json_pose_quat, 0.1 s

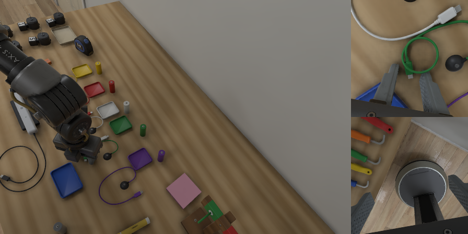R 456 26 1055, 0 0 -100, 0 -100 0, 110. L 237 587 812, -1 0 -100, 100 4 -1, 32. Camera 479 350 1487, -3 58 -82, 96 25 15
{"right": {"position": [0.456, 0.026, 1.055], "rotation": [0.001, 1.000, 0.000, 0.000], "gripper": 0.110}, "left": {"position": [0.237, 0.587, 0.812], "rotation": [0.003, -0.693, -0.721, 0.001], "gripper": 0.032}}

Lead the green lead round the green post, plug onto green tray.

{"left": {"position": [0.236, 0.586, 0.813], "gripper": 0.000}}
